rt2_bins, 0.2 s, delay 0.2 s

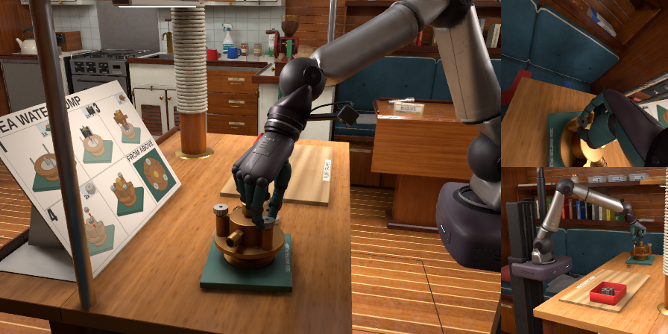R 479 375 111, 0 0 -100, 38 92 0, 9, tips 12 30 123, 15 63 125, 7 45 63, -10 43 56, -22 42 51. Base. Camera 342 964 432, 25 -90 -36, -96 -27 1

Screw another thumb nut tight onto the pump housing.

0 128 128 128 128 128 136 255 128 128 128 128 128 128 128 128 128 128 128 128 128 128 128 128 128 128
